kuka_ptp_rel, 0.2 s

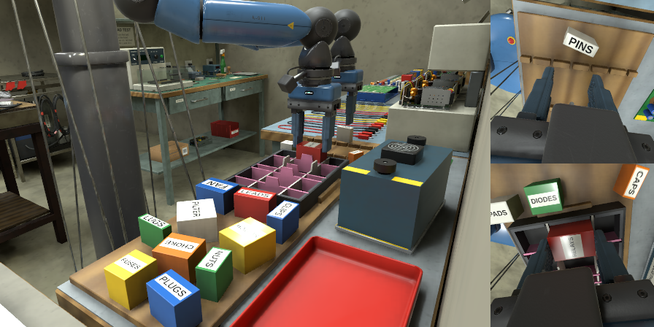R joints -40 21 64 0 -85 -48, 447 88 75, 0 0 -100, 100 -4 0, 54. L joints 14 1 92 0 -93 71, 434 306 83, 1 0 -100, 100 -8 1, 46. Torso joints 845. Base. Camera 699 -567 281, -51 79 -34, 85 53 -3

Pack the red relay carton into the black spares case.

R: PTP_REL {A1 0.06, A2 0.55, A3 -3.23, A4 0.01, A5 2.70, A6 -0.07}
R: GRIP(52.0)
